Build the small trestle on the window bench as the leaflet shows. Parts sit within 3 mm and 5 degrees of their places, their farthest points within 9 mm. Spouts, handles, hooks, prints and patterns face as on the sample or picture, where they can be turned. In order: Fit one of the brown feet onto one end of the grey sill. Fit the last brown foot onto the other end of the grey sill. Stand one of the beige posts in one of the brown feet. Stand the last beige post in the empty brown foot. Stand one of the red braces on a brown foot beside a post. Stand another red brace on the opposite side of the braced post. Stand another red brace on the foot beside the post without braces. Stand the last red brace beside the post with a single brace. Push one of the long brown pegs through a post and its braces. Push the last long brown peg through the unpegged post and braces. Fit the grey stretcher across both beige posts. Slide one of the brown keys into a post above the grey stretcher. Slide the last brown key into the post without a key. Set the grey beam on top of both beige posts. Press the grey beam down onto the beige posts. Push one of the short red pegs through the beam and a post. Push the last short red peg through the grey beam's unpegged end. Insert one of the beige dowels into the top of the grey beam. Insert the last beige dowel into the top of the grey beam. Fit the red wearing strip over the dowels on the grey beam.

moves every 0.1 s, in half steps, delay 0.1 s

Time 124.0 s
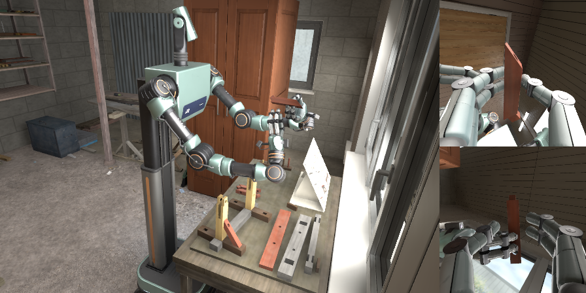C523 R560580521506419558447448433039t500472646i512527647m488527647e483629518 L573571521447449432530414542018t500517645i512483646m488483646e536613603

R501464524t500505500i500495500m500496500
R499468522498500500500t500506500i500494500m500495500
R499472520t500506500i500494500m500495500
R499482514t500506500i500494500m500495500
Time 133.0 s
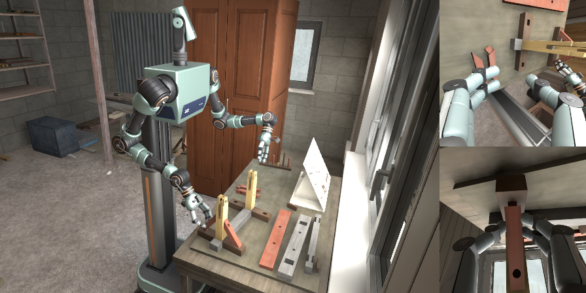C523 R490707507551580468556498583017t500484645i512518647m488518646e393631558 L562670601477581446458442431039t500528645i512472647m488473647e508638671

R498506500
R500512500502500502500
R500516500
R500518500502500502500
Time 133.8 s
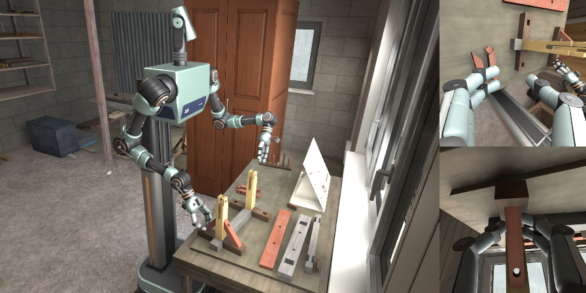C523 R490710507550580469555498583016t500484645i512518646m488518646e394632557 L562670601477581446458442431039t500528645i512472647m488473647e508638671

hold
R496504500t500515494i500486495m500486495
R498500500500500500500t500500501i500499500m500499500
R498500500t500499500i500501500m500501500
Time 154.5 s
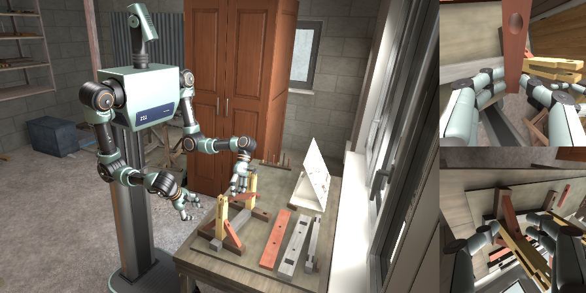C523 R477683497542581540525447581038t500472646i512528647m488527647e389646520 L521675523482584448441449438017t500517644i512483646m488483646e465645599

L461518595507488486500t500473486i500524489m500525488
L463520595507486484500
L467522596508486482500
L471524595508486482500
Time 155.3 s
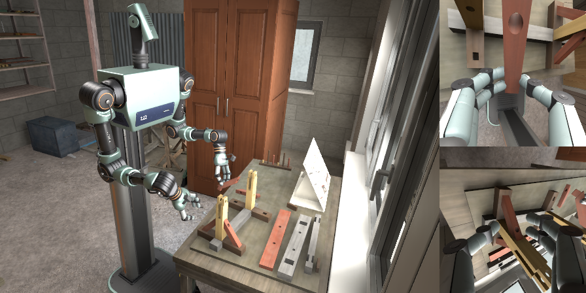C523 R477683497542581540525447581038t500472646i512528647m488527647e389646519 L510686563518589458444474421017t500517644i512483646m488483646e437638640

L525538537513492466500
L542540513513494466500
L553538492511496467500
L553530479506498474500
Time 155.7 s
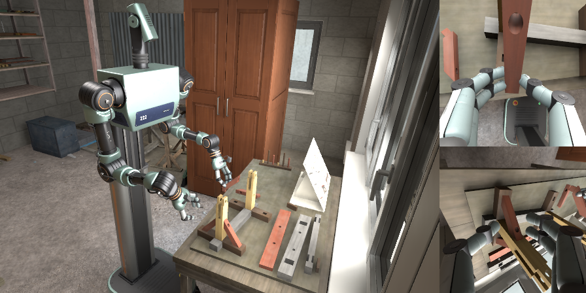C523 R477683497542581540525447581038t500472646i512528647m488527647e389646520 L517695570542585467445495417017t500517644i512483646m488483646e430638635

L542526478504500483500
L532524480
L521520485
L510512491
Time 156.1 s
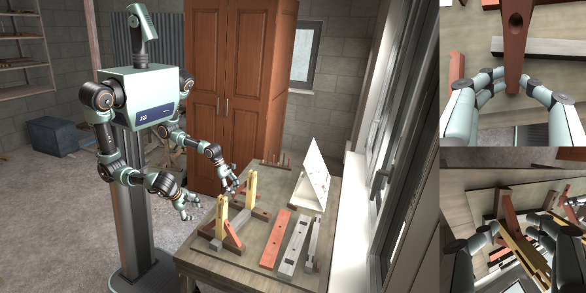C523 R477683497542581540525447581038t500472646i512528647m488527647e389646520 L526701565551581469445503417017t500517644i512483646m488483646e433641628

hold
hold
hold
L500504500500500498500
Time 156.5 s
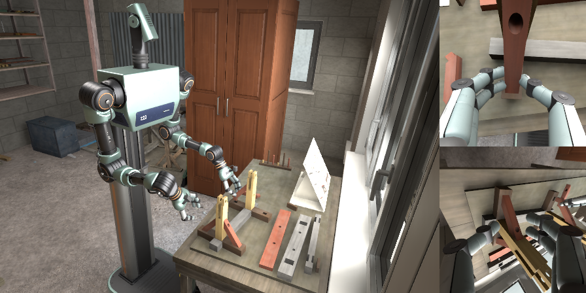C523 R477683497542581540525447581038t500472646i512528647m488527647e389646520 L527702564551581469445503417017t500517644i512483646m488483646e433642627

L502510500
L502510500
L500508500
L498508500
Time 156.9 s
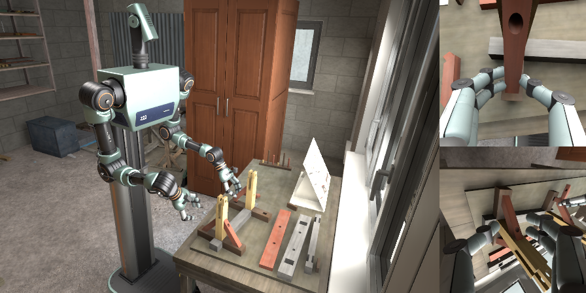C523 R477683497542581540525447581038t500472646i512528647m488527647e389646520 L528704564551580469445503417017t500517644i512483646m488483646e434642627

L496508501
L496508501
L497508503
L497504503
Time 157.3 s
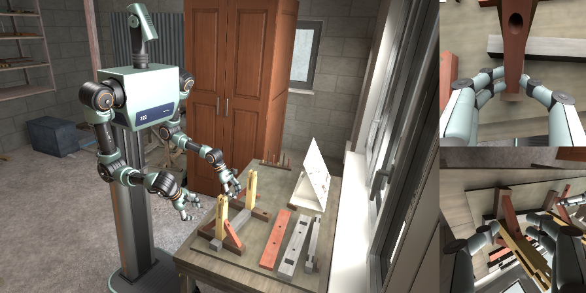C523 R477683497542581540525447581038t500472646i512528647m488527647e389646520 L528706564551580469445503417017t500517644i512483646m488483646e434642627

hold
hold
L498506500502500501500
L500512500
L500516500500500502500
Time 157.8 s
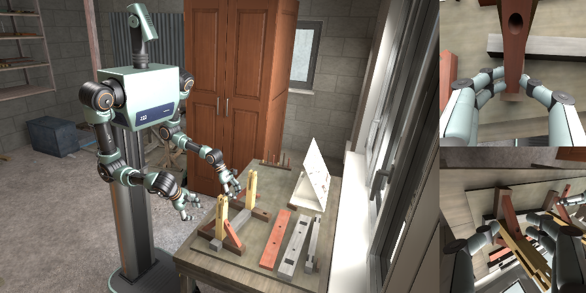C523 R477683497542581540525447581038t500472646i512528647m488527647e389646520 L528707564551581470445503417017t500517644i512483646m488483646e434642626

L499516502500500502500
L497514503
L497512503
L495510503
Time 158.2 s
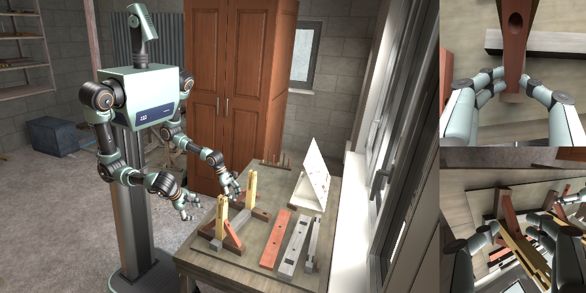C523 R477683497542581540525447581038t500472646i512528647m488527647e389646520 L528710564550581470445503417017t500517644i512483646m488483646e435643626

hold
hold
hold
L499504502t500479490i500518492m500519492
L499498502500500500500t500493497i500507498m500507498
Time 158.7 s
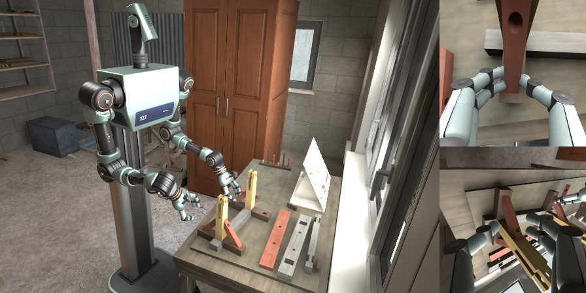C523 R477683497542581540525447581038t500472646i512528647m488527647e389646520 L528710564551581470445503417017t500517644i512483646m488483646e435643626

Lt500501500i500499500m500499500
L500498500500500498500t500502500i500498500m500498500
Lt500502500i500497500m500497500
L498496500t500503500i500496500m500496500
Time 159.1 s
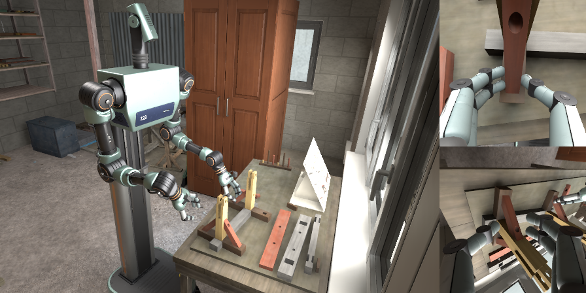C523 R477683497542581540525447581038t500472646i512528647m488527647e389646520 L528710564551581470445503417022t500520645i512481646m488481646e435642626

L489480507t500508500i500492500m500492500
L479464515t500505500i500495500m500495500
L478460521501500504500t500508500i500493500m500492500
L487466526504498509500i500495500
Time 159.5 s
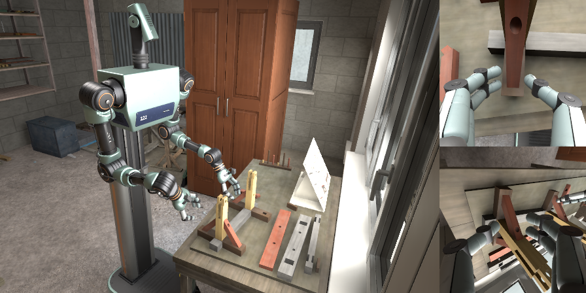C523 R477683497542581540525447581038t500472646i512528647m488527647e389646519 L524704567550581470445503417036t500527645i512474646m488474646e432641630

L508480535508496517500
L525496546512494524500
L539502553515494529500
L542504556518492533500
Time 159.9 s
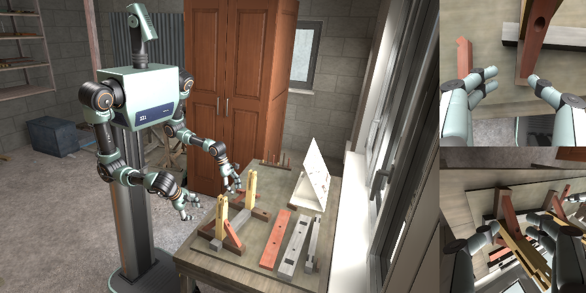C523 R477683497542581540525447581038t500472646i512528647m488527647e389646519 L528702576537590478448501415044t500531645i512470646m488470646e445641638

L542502558518492535500
L540502556518492535500
L538500557518492533500
L535500553516492531500
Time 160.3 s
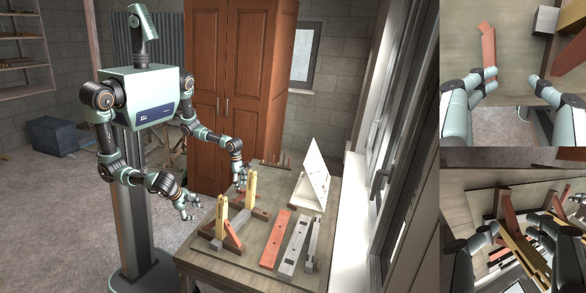C523 R477683497542581540525447581038t500472646i512528647m488527647e389646520 L537704589514599493453500412044t500531645i512470646m488470646e466639642

L528500543512494524500
L519500530510496516500
L508498517506498509500
hold
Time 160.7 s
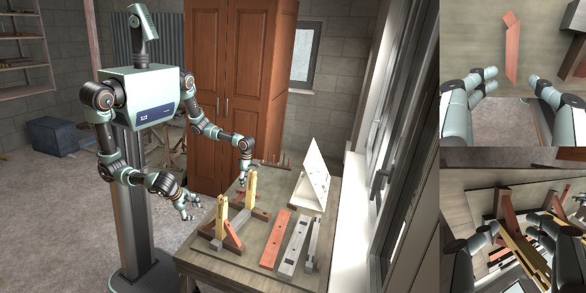C523 R477683497542581540525447581038t500472646i512528647m488527647e389646520 L542704596500600500456500410044t500531645i512470646m488470646e476637641

hold
hold
hold
hold
L499500496
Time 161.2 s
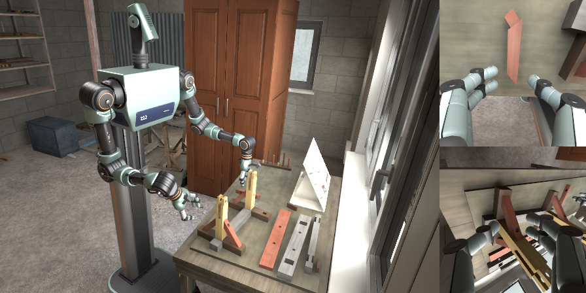C523 R477683497542581540525447581038t500472646i512528647m488527647e389646520 L542704596500600500456500410044t500531645i512470646m488470646e476637641

hold
L498500499
hold
hold
L499514502
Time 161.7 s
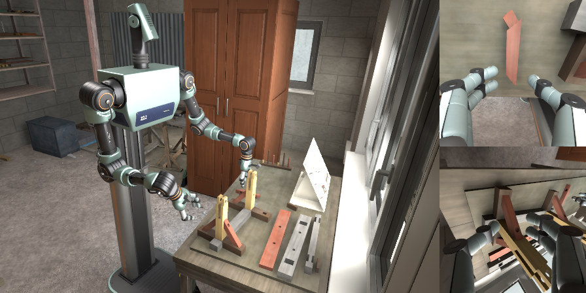C523 R477683497542581540525447581038t500472646i512528647m488527647e389646520 L542704595500600500456500410044t500531645i512470646m488470646e476637640

L499530502
L498536500
L498536499500502500500
L498532500
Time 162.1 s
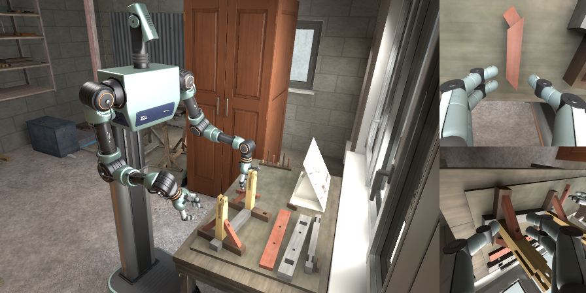C523 R477683497542581540525447581038t500472646i512528647m488527647e389646520 L542710596500600500456500410044t500531645i512470646m488470646e475638638

L498530500500500500500t500497500i500504500m500504500
L498526500t500496500
L498522500i500504500m500504500
L498512500t500496500i500504500m500504500
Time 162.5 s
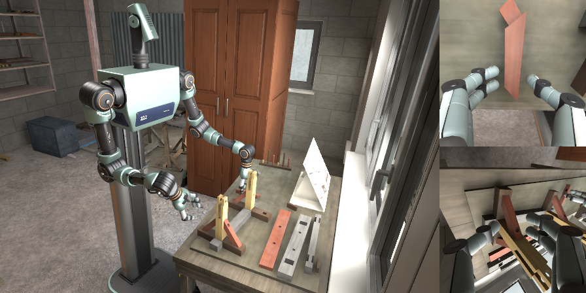C523 R477683497542581540525447581038t500472646i512528647m488527647e389646520 L542718596500600500456500410038t500528645i512473646m488473646e475640634

Lt500496500i500504500m500504500
L498498499i500504500m500504500
Lt500497500i500504500m500504500
Lt500497500i500504500m500504500
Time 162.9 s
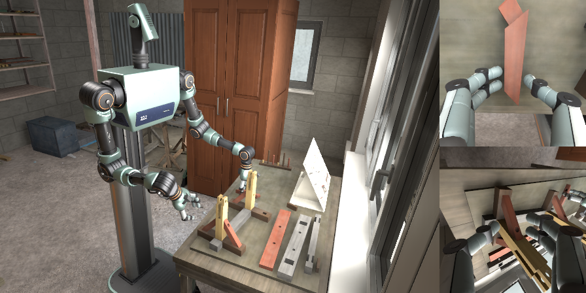C523 R477683497542581540525447581038t500472646i512528647m488527647e389646520 L542719596500600500456500410030t500524645i512478646m488478646e475640634

Lt500497500i500504500m500504500
L498498500t500497500i500504500m500504500
Lt500497500i500504500m500504500
Lt500501500i500499500m500504500
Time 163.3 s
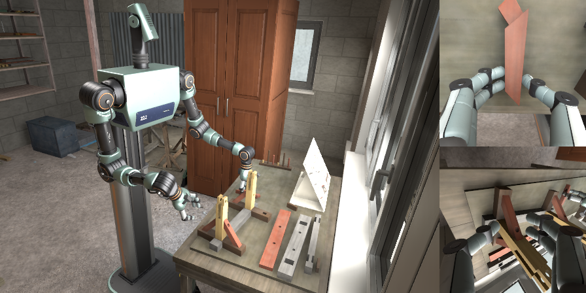C523 R477683497542581540525447581038t500472646i512528647m488527647e389646520 L542719596500600500456500410022t500521645i512482647m488482646e475640634

Lt500496499i500503499m500503499
Lt500484494i500512496m500511496
L499498502t500473487i500521491m500519491
Lt500471485i500523490m500522490
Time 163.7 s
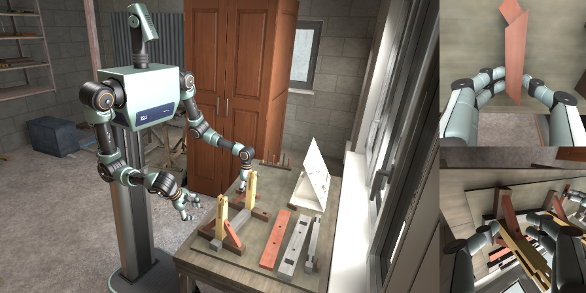C523 R477683497542581540525447581038t500472646i512528647m488527647e389646520 L542719596500600500456500410018t500519644i512483646m488484646e475640634

L498496500i500524490m500523490
hold
hold
L498480500
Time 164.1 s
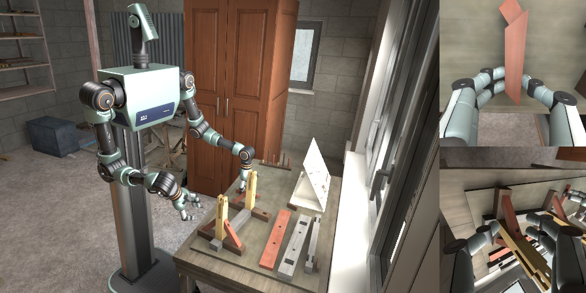C523 R477683497542581540525447581038t500472646i512528647m488527647e389646520 L542719596500600500456500410018t500518644i512484646m488484646e475640634

L498462500
L498448500
L498444500
L498448499
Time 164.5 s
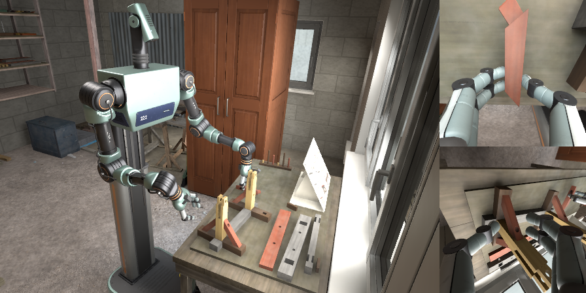C523 R477683497542581540525447581038t500472646i512528647m488527647e389646520 L542709596500600500456500410018t500518644i512484646m488484646e475638638

L498458499
L498474499
hold
hold
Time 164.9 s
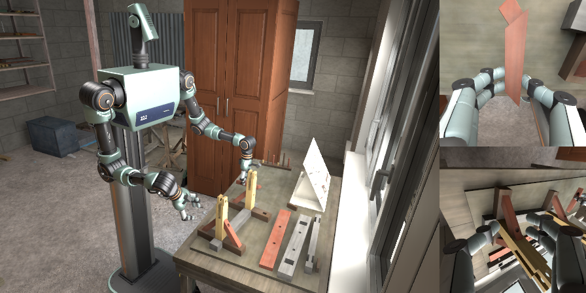C523 R477683497542581540525447581038t500472646i512528647m488527647e389646520 L542704596500600500456500410018t500518644i512484646m488484646e476637641

hold
R497500497503506503500 L496476493497498503500
R496500493506512509500 L494452485493496506500
R497500486511520514500 L496428476491492506500
R498500484515526519500 L495410468488490509500
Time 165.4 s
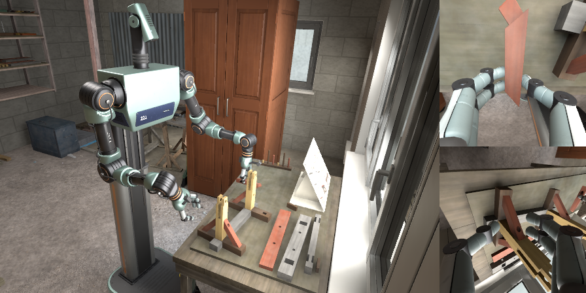C523 R477683496541582540532446578038t500472646i512528647m488527647e389646517 L541697594497600497458496410018t500518644i512484646m488484646e479635643

R502498481515528521500 L493400463484488512500
R506496480515528521500 L490400459482488512500
R510494479513528522500 L491400453483488514500
R513490478513528522500 L490404449481488517500
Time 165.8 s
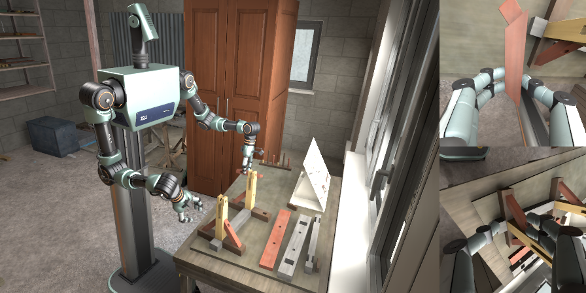C523 R478683492537583541556445562038t500472646i512528647m488527647e393647512 L540676585490598485467482407018t500518644i512484646m488484646e488629646

R517488476513530522500 L489410443477488518500
R519486475513530522500 L487418437476488520500
R523484476511530522500 L487422427476490522500
R525482476511530522500 L485430419474492522500
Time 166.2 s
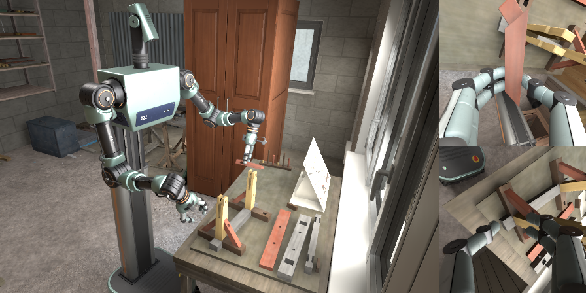C523 R483680486532585542576451542038t500472646i512528647m488527647e401645506 L538657571479592468479464409018t500518644i512484646m488484646e496627641

R529480475511530520500 L484440413474492522500
R531478472509530521500 L483446409475494524500
R533474474509530521500 L483452408475498524500
R537472473509530522500 L482454406477500524500
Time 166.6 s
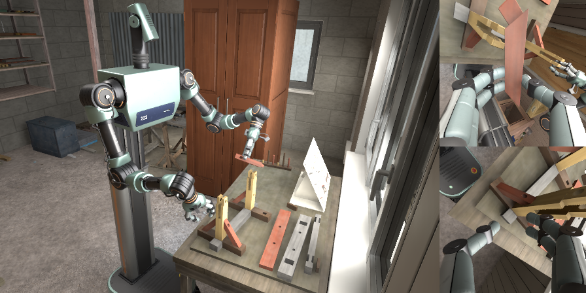C523 R489676481527587542590462520038t500472646i512528647m488527647e411642500 L535644552465580450491444417018t500518644i512484646m488484646e499631625

R541472472507530523500 L482456406480500521500
R545468471507530521500 L481456402480502521500
R547466473507532521500 L481458402482502519500
R547464473507532521500 L481460402485504516500t500473487i500524489
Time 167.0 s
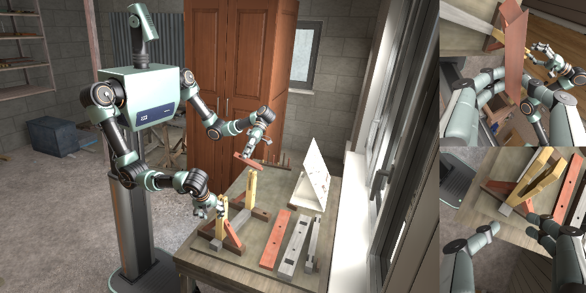C523 R499670475522588542597477496038t500472646i512528647m488527647e423636493 L531635530453564440501432427018t500518644i512484646m488484646e500633604

R549464472507530521500 L481468402489504513500
R553460471505532521500 L480476398489504513500
R557458470505532521500 L480496396491504512500
R557458472505532519500 L480518398492504510500
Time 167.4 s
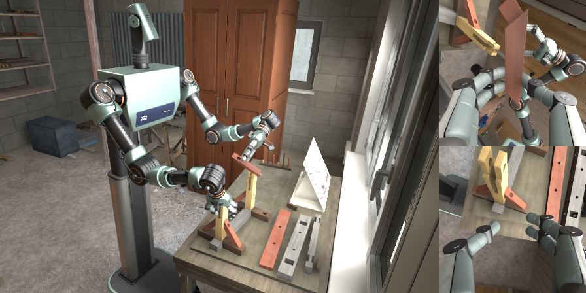C523 R510663468517589541596494472038t500472646i512528647m488527647e436625485 L527629508444553436506426433018t500518644i512484646m488484646e498629584

R548460478504534518500 L481542410493502506500
R538462487506534515500 L484562424495502503500
R532464495508534515500 L485576438
R530464497507536513500 L488582449498500500500
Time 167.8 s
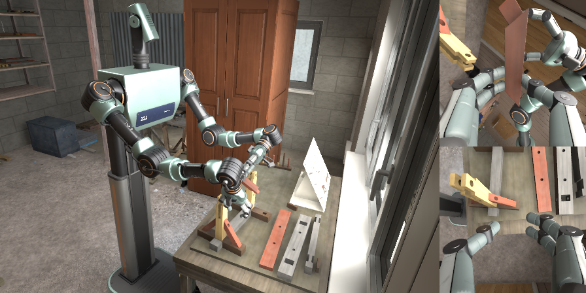C523 R521655464515590541586509450038t500472646i512528647m488527647e445613480 L524640489439547436508424436018t500518644i512484646m488484646e495626572

R526468498507536513500 L492570465
R524470498507534513500 L495548479
R524470498509536512500 L496526491
R522470499509536512500
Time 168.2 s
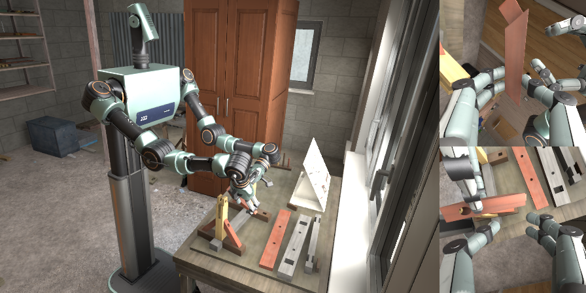C523 R527648463517589542568520430038t500472646i512528647m488527647e449606478 L522654481439547436509424436018t500518644i512484646m488484646e495623569

R522472499507536513500
R520472499507534513500
R518474500507534513500
R518474500507536513500
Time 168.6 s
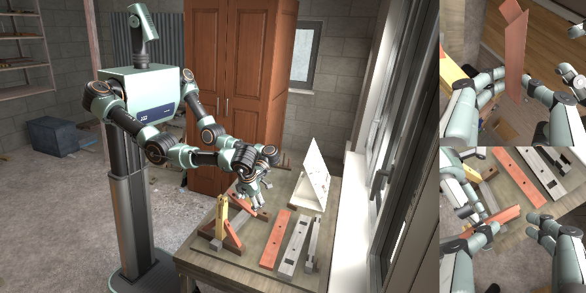C523 R533642462520588543545531416038t500472646i512528647m488527647e452599477 L522654481440547436509424436018t500518644i512484646m488484646e495624569

R518476500509536512500
R515478501509536514500
R513480501508536515500
R511480504507534513500
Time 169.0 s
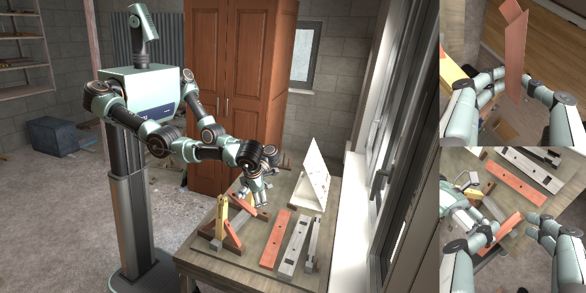C523 R537638462522588543517540410038t500472646i512528647m488527647e455592476 L522654481440547436509424436018t500518644i512484646m488484646e495624569

R509482502507536513500
R507486503507536513500
R503490505507534513500
R499492506509534512500
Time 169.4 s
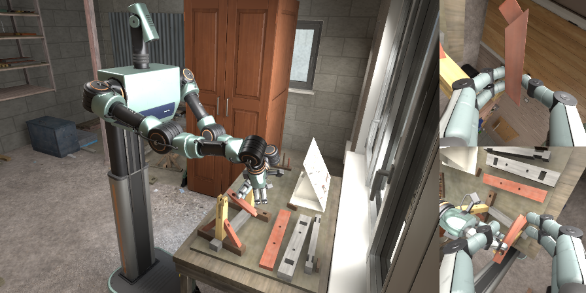C523 R540635462524588542489545411038t500472646i512528647m488527647e455590476 L522654482440547436509424436018t500518644i512484646m488484646e495624569

R496496507509536512500
R492502508507536513500
R484510512508534515500 Li500525488
R475518514508534515500
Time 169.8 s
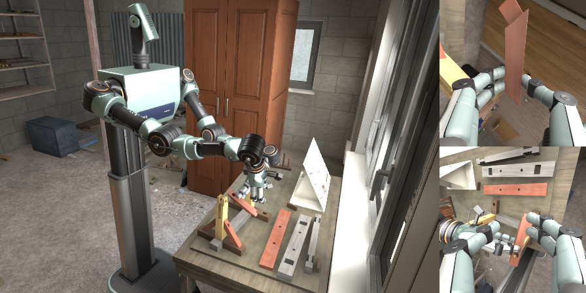C523 R540635463527588540462548421038t500472646i512528647m488527647e454596478 L522654481440547436509424436018t500518644i512484646m488484646e495624569

R461534517507532513500
R449548520506528509500
R449546520505516505500
R459536516503508503500
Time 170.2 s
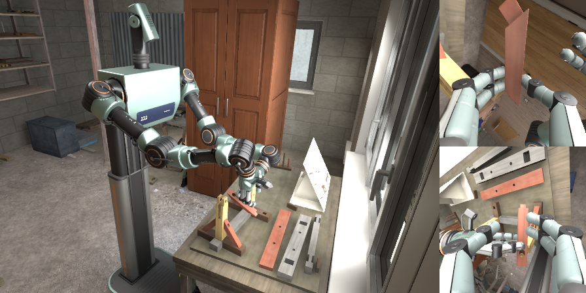C523 R532644466528588538442548434038t500472646i512528647m488527647e446613483 L522654482440547436509424436018t500519644i512484646m488484646e495624569

R477518507
hold
hold
hold
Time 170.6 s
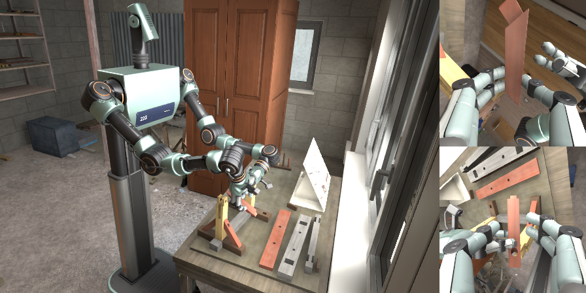C523 R528648468528588539440548436038t500472646i512528647m488527647e444616484 L522654482440547436509424436018t500519644i512484646m488484646e495624569

R504514509499500502500
R508530517497500505500
R508534519497500505500
R508530517497500503500t500505500i500495500m500496500
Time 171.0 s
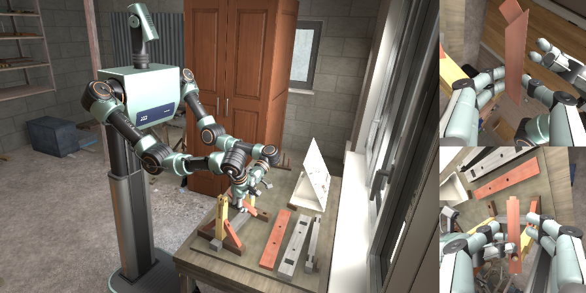C523 R529652469526589538439545435038t500472646i512528647m488527647e446616486 L522654481440547436509424436018t500519644i512484646m488484646e495624569

R508528515m500495500
R505526513t500506500i500495500m500495500
R502516508t500506500i500494500m500495500
Rt500505500i500495500m500495500
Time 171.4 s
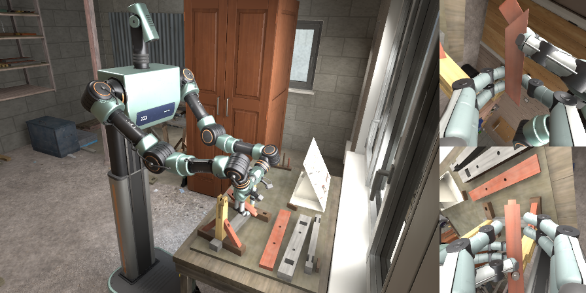C523 R531658472525590537438544435028t500478646i512523647m488522647e446616488 L522654482440547436509424436018t500519644i512484646m488484646e495624569

Rt500506500i500494500m500495500
Rt500506500i500494500m500495500
Rt500502499i500498499m500499499
Rt500513494i500490496m500491496
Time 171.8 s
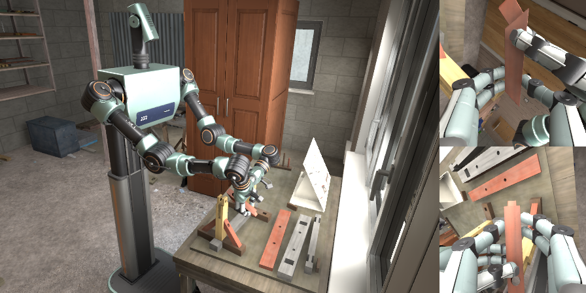C523 R531659472525590537438544435020t500481646i512518648m488519647e446616488 L522654482440547436509424436018t500519644i512484646m488484646e495624569

Rt500524488i500482492m500482493
Rt500531483i500476489m500476490
Ri500476489
Ri500476489
R496496501
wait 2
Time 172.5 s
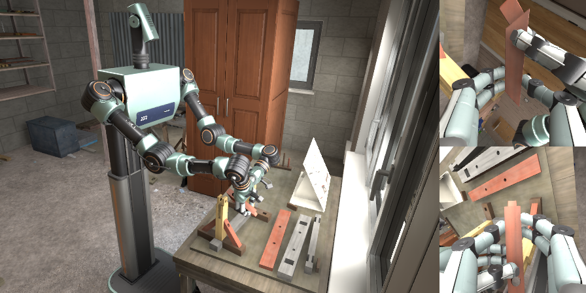C523 R531659472525590537438544435017t500484645i512517646m488517646e446616488 L522654481440547436508424436018t500519644i512484646m488484646e495624569

R497496503 Lt500479492i500519492m500518493
Lt500493498i500507498m500506498
Lt500501500i500499500m500499500
Lt500502499i500498500m500498500
Lt500502500i500497500m500497500
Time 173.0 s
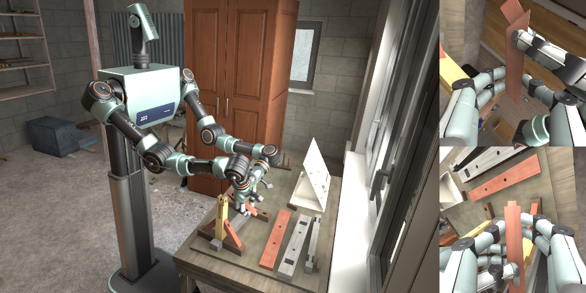C523 R531658472525590537438544435017t500484645i512517646m488518646e446616488 L522654482440547436508424436023t500522644i512482646m488482646e495624570

Lt500503500i500496500m500496500
Lt500508500i500491500m500492500
Lt500506500m500492500
Lt500503501
Lt500501501
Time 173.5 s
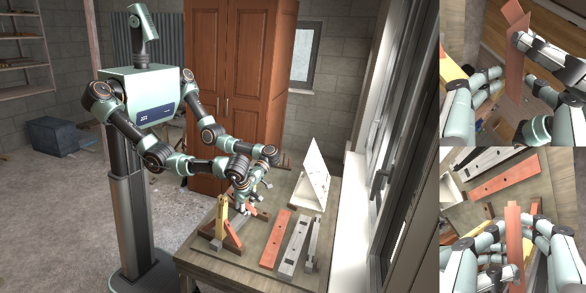C523 R531658472525590537438544435017t500484645i512517646m488518646e446616488 L522654482440547436509424436037t500528645i512474646m488474646e495624569

L501496504
L512486516
L524476531
L531474546501500498500
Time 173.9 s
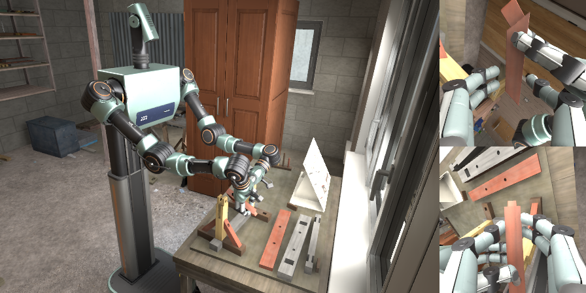C523 R531658472525590537438544435017t500484645i512517646m488518646e446616488 L524652483440547436508424436039t500529646i512473646m488473646e497624571

R499500502 L533474560503500493500
R499518504500502500500 L527484580507502486500
R501538506502504501500 L522492595511502479500
R502548508502506501500 L520496604513502474500
